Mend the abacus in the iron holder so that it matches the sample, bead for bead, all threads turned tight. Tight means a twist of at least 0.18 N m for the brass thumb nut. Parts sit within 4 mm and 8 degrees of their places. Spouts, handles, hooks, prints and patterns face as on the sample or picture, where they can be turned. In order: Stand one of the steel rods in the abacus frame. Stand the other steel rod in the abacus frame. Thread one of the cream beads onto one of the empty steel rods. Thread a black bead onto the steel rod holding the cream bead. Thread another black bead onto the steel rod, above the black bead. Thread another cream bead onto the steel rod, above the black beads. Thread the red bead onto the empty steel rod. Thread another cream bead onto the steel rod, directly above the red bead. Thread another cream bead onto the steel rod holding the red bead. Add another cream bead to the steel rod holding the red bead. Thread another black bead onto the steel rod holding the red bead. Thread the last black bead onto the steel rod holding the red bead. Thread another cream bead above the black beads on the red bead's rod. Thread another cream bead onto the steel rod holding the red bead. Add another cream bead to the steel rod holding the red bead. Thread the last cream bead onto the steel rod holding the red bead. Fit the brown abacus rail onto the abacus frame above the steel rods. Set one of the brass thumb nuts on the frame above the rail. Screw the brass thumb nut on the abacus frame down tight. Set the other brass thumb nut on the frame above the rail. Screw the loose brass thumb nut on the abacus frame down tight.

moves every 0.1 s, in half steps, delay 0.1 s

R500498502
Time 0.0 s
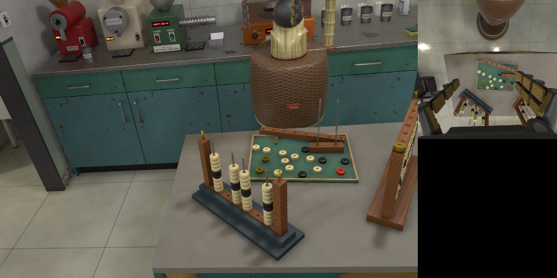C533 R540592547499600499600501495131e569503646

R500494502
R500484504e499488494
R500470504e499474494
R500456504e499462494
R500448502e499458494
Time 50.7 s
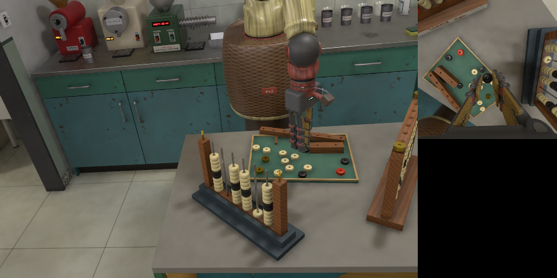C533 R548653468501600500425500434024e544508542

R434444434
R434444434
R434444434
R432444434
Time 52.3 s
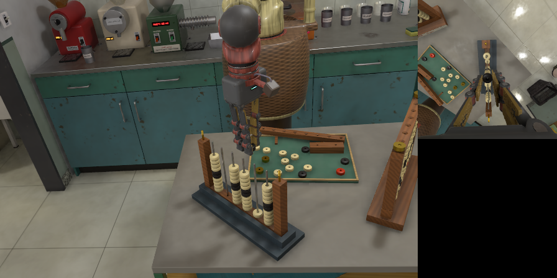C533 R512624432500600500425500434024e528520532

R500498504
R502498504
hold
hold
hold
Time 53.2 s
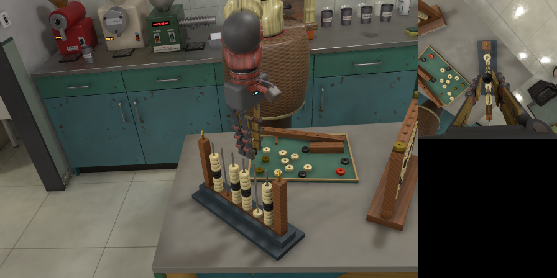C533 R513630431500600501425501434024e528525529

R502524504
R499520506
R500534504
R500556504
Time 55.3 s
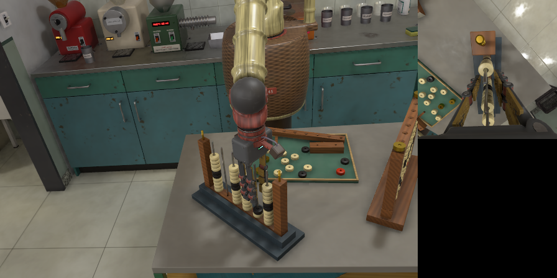C533 R513660431500600500425500434034e527539524

R500380502
R505388507
R532418529502496500500
R561456554502490500500
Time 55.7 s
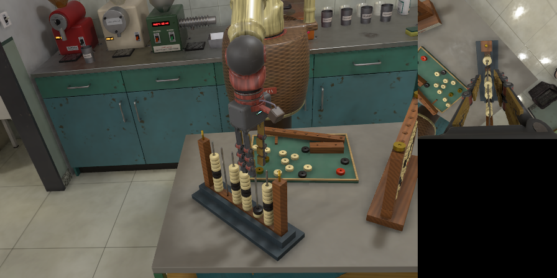C533 R514637431500600499425500434034e528526529

R582494568500488500500
R586518572500488500500
R586536572502488500500
R582544568502486500500
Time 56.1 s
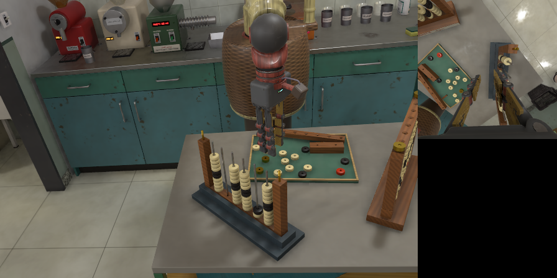C533 R531635445500600499431500427034e539512538

R579548565500486500500
R576550567500488498500
R574550567500488498500
R574552567500488498500
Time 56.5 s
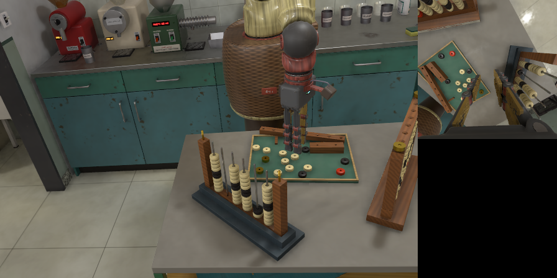C533 R549646458500600500438500421034e547509541

R575556565500488500500
R573556565500488500500
R573558563502486498500
R571558563502486498500
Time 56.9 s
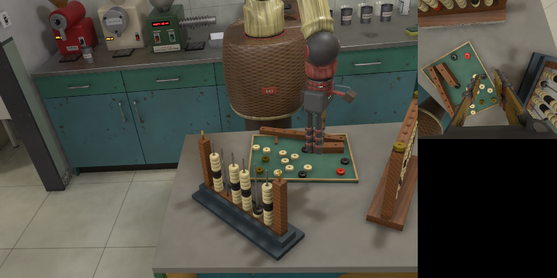C533 R565658471499600499446499416034e556511542

R571560563500488498500
R571560563500488500500
R567556558500488500500
R559550553500490498500
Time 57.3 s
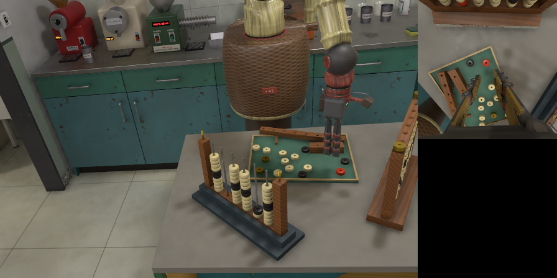C533 R579670481499600500453500412034e564515542

R545536540498492498500
R528524529
R513510515500498498500
hold
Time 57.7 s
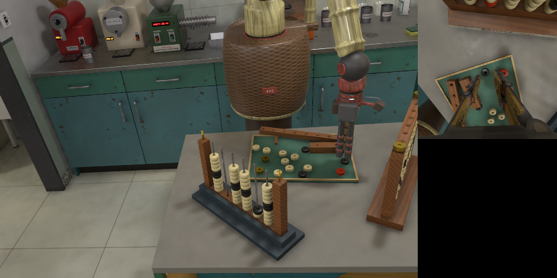C533 R590679490499600500458499409034e572520543

hold
hold
hold
hold
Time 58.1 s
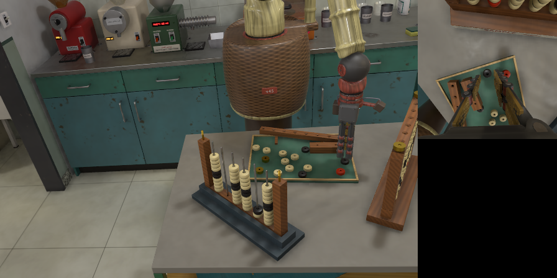C533 R590679490500600500459500409034e572520543

R498494502
hold
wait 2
R498512502500498500500
R498526500500496500500
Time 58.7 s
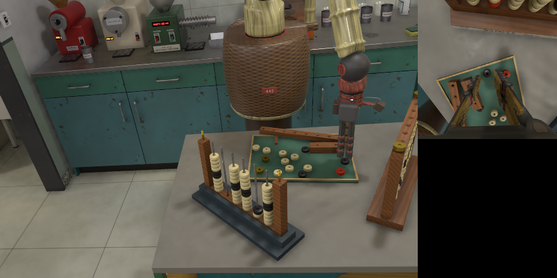C533 R590679490500600500459500409034e572520543

R498530502
R500524502
R500520502
R498518502498500500485
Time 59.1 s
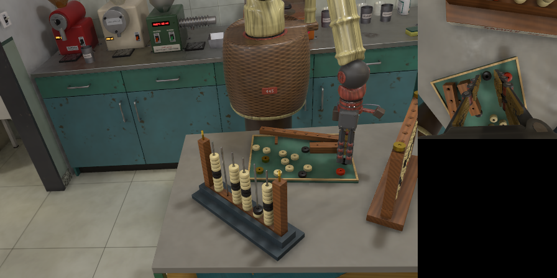C533 R590685490500600500460500408034e573524540

R498510504498504500500
R498502504500508500500
hold
hold
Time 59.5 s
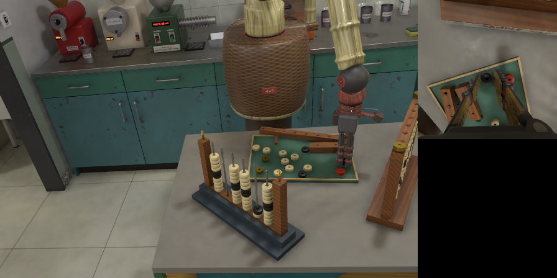C533 R590688490500600500458500409034e573527539

hold
hold
hold
R498496502500500500494
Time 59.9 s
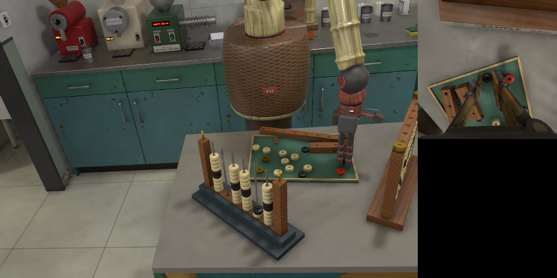C533 R590688490500600500457500410024e573527539

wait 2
R492466497
R481438488500502500500
R458422470498506500500
R436430456500510500500
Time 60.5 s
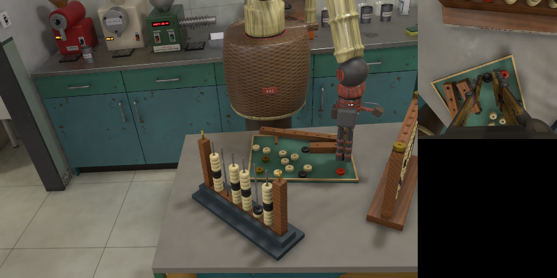C533 R586678487500600500455499411024e569520542

R423434443500512498500
R419440441502512500500
R421440441500512502500
R423438441500512502500
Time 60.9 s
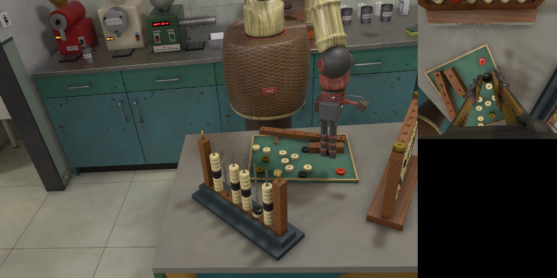C533 R571667476501600500449501414024e561516541

R421438443500512502500
R421438443500512500500
R419440443498510500500
R419442441498510500500
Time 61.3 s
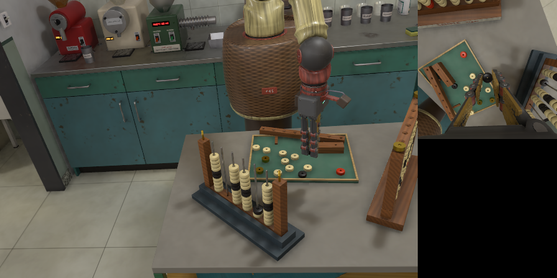C533 R555655464501600500441501419024e551512540

R421442441500512502500
R423440443500512502500
R421438441500512502500
R419440443500512500500
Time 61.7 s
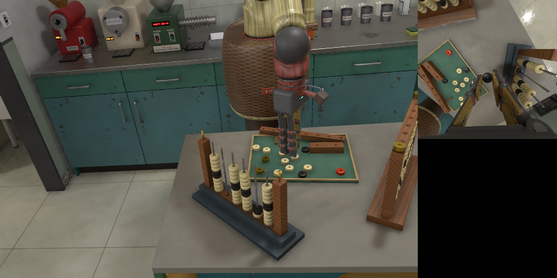C533 R538643452500600500435500424024e542512539

R419440443498512500500
R421440443498512500500
R427444445498510502500
R434450452500510502500
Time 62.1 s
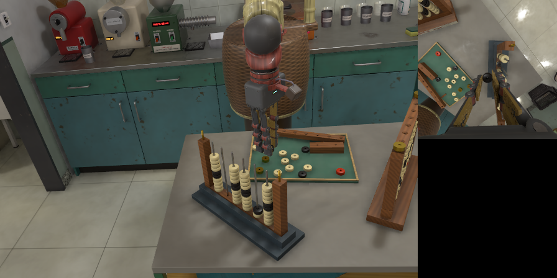C533 R520630438500600500428500431024e532516534

R451462465500508500500
R466472477
R485484491
hold
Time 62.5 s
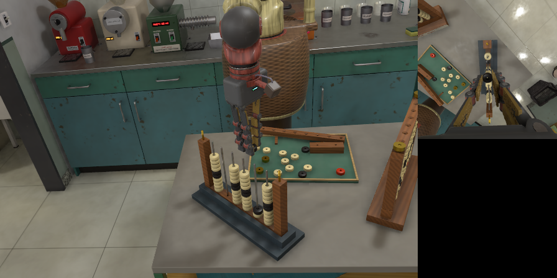C533 R512625432501600500426501433024e528520532

hold
hold
hold
hold
hold
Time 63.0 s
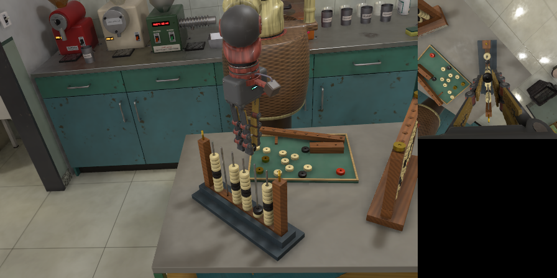C533 R512624432500600500426500433024e528520532

R500498504
hold
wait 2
R504518498
R508540497
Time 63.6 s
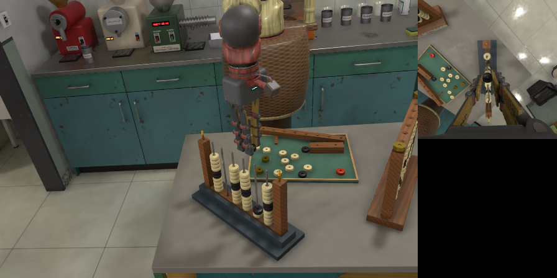C533 R512625432500600500426500433024e528521531

R508548499
R504536500
R502524502
R499522506
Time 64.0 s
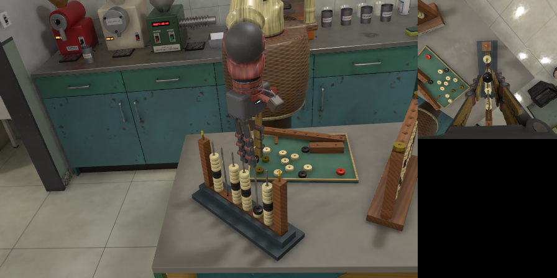C533 R513633431500600500426500433024e528525529

R499536506
R500556504
R500576502
R500582500
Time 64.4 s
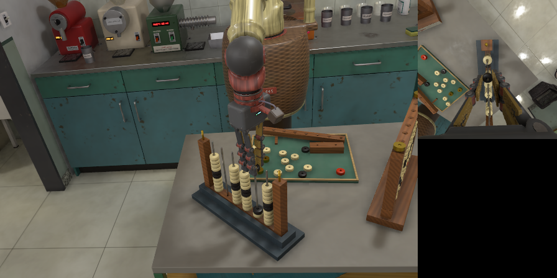C533 R513644431500600500426501433024e528532527

R500584502
R500578504
R499564506
R500544504498502502510
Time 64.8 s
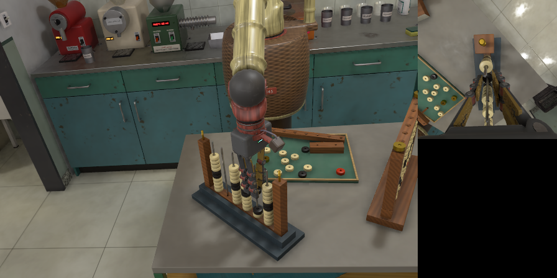C533 R513660431500600501426501433024e527540524

R500518502
hold
hold
hold
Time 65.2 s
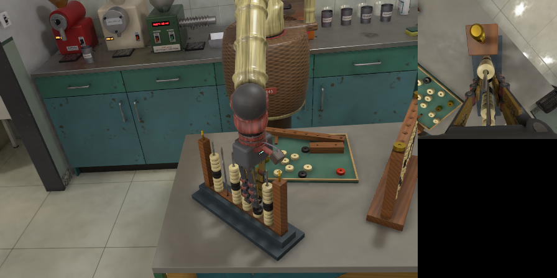C533 R513666431500600500425500434025e527544523

hold
R500498502
hold
hold
